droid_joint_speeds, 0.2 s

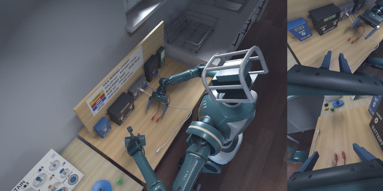R joints 52 24 -67 91 -86 59 -49, 427 65 115, -14 76 -63, 99 15 -5, 110. L joints 82 98 -90 124 -72 45 -34, 394 323 217, 45 -50 -74, -76 -66 -1, 25. Torso joints 450. Base. Camera 6 647 1314, 39 -44 -81, -81 -58 -7

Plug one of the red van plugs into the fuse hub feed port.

[0.27, 0.06, -0.54, -0.30, 0.02, -0.18, -0.25, 0.00, -0.01, 0.00, -0.01, 0.00, 0.00, -0.01, 0.00, 0.77, 0.004, 0.000, 0.000, 0.00]
